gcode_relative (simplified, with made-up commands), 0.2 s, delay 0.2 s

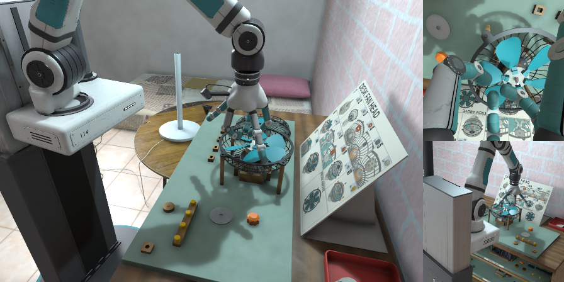R 532 140 178, 1 2 -100, 54 84 2, 18, tips 0 -17 133, 112 -37 130, 10 14 133, -10 13 132, -113 -37 129. Base. Camera 731 -505 567, -35 78 -52, 91 41 0

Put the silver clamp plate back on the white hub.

G91 G1 X0.0 Y0.0 Z0.0 A0.0 B0.0 C0.0 S127.8
M100 (thumb) 0.0 -43.3 5.1
M100 (index) -16.2 5.6 9.9
M100 (middle) 24.7 33.9 4.8
M100 (ring) -24.7 33.1 4.6
M100 (little) 15.8 5.1 9.5
